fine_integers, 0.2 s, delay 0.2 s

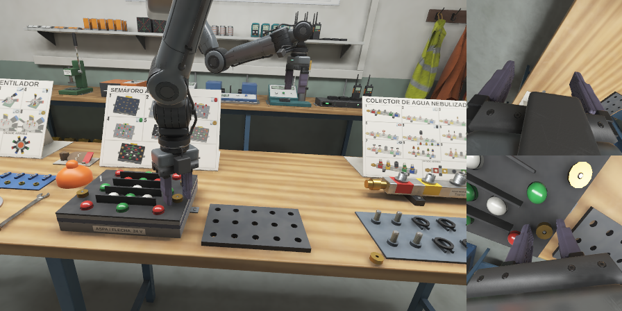R -59 -435 70, 0 0 -100, 95 32 0, 40. L 461 -51 271, 0 0 -100, 0 -100 0, 94. Base. Camera -104 -979 399, 30 88 -38, 95 -30 4
-5876,-43485,6981,-18263,-25561,17,3976,46054,-5050,27060,31416,0,0,9400,0,0,0

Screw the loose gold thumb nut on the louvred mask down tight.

-5864,-43491,6989,-10022,-29774,19,3376,46056,-5050,27063,31416,0,0,9400,-15,12,-1
